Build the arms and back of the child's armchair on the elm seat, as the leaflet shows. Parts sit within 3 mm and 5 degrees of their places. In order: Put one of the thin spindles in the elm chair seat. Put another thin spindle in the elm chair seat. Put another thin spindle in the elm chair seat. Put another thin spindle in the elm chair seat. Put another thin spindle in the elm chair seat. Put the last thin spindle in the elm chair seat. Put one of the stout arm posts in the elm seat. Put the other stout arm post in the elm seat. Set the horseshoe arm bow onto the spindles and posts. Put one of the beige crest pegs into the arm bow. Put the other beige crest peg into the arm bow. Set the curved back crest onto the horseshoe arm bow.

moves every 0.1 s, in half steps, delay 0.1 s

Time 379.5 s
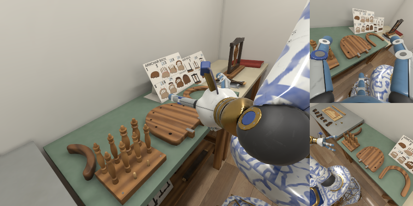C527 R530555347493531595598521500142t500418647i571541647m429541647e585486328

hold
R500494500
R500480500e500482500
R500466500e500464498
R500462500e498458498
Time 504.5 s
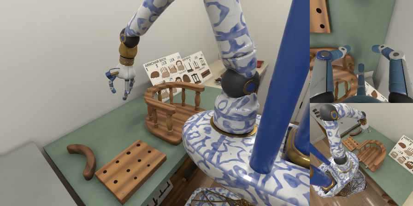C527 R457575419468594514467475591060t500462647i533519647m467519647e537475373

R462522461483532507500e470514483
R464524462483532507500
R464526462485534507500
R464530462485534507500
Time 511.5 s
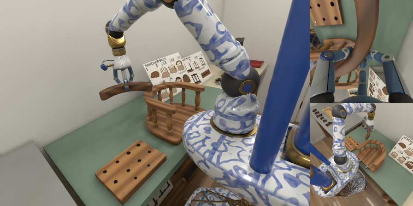C527 R464571433501600497467503594023t500469646i509511642m492510642e520485381

R556498558500462500500
R561498564500464500500
R564498567498466500500
R569498570498468500500
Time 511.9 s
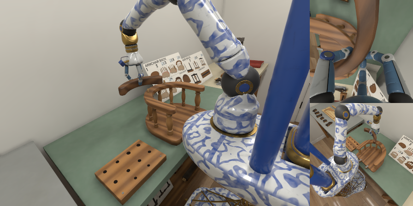C527 R476571446502600497444503583023t500469646i509511642m492510642e523483387

R569502570498472500500
R564508567500478500500e505508536
R552514557500484498500
R533514536
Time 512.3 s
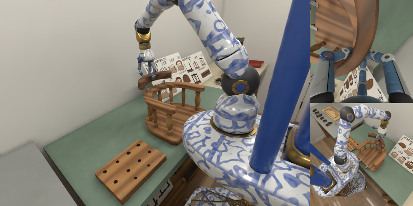C527 R490573461502600496429504570023t500469646i509511642m492510642e526484395

R520510521
hold
hold
hold
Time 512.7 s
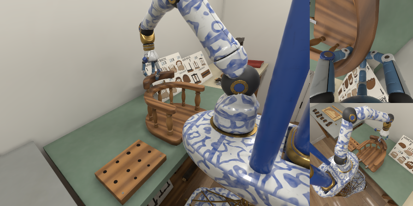C527 R493575465503600496428504569023t500469646i509511642m492510642e526485399

hold
R500504498504498499500
R497508496508496498500
R497510496
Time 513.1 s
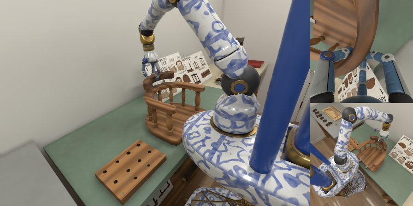C527 R493576465503600499427503568023t500469646i509511642m492510642e526485398

R500512500502498500500
R500514500
R500514500
R500514500
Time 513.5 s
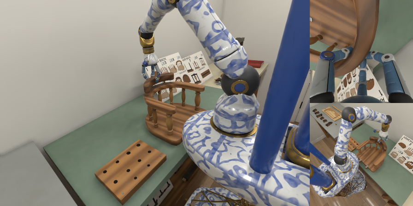C527 R493579465503600500426502568023t500469646i509511642m492510642e525485398

R500512500
R500512500
R502514500
R502514500
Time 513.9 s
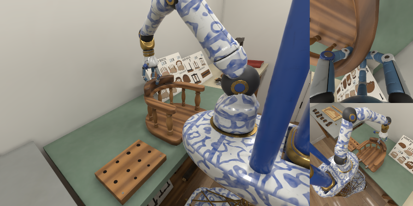C527 R493583465503600500426502568023t500469646i509511642m492510642e524486399

R500510500
R500504498
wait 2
R500504500t500527487i499484495m498485497
Rt500510497i499496499m500496499
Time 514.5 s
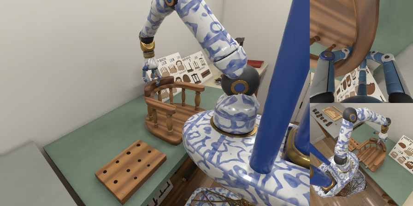C527 R493584465503600500426502568023t500469646i509511642m492510642e524487399

Rt500499500i501500500m499500500
Rt500499500i501501500m499501500
Rt500498500i503500500m498500500
Rt500499500i503501501m497501501
Rt500496500i508503502m492503502
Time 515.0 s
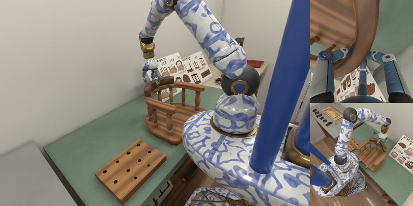C527 R493584465503600500426502568028t500466646i511512642m490512642e524487399

Rt500496500i516505504m483505504
Rt500498500i514504503
Rt500501500i510502502m489503503
R500496500t500499500i508502501m492503501
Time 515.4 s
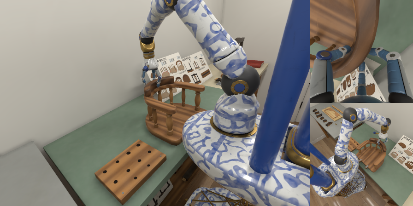C527 R493584465503600500426502568049t500463647i526516645m475516646e524487399

R500484500t500493500i511505501m489505501
R502466500t500487500i514507501m486507501
R504442497t500484500i516509500m484508500
R508426490502500502500t500483500i516509500m484509500
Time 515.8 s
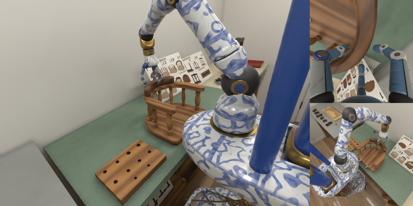C527 R493577465503600501426502568077t500451647i540523647m461523647e527484397

R529428472505500505500t500488500i513507500m487507500
R550436452508500509500t500494500
R566450438512500510500
R571468433512500510500
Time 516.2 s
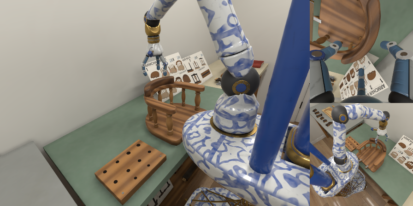C527 R501564458497600506426494567103t500440647i552530647m449530647e539476389

R567476434512500510500
R560480440512500510500
R544486455507500507500
R529490472505500503500
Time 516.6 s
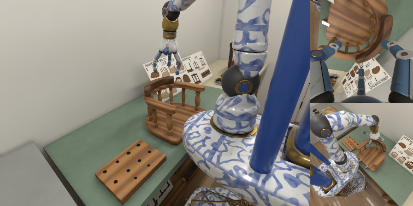C527 R515558445488598516428481566104t500440647i552530647m448530647e570470378

R512496488
hold
R500500500
hold
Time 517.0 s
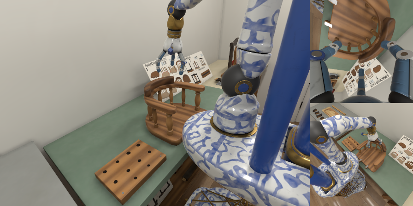C527 R518557442488598518428479566104t500440647i552530647m448530647e578470375

hold
hold
hold
hold
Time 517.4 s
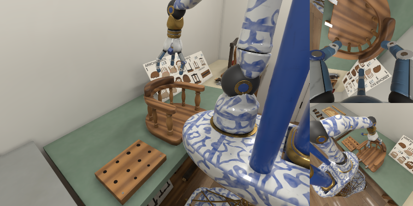C527 R518557442488598517428479566104t500440647i552530647m448530647e578470375

hold
hold
hold
hold
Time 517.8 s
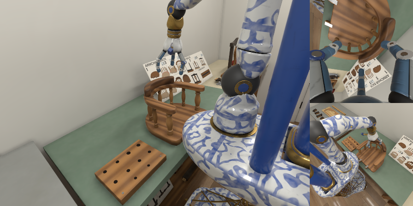C527 R518557442488598517428479566104t500440647i552530647m448530647e578470375

done
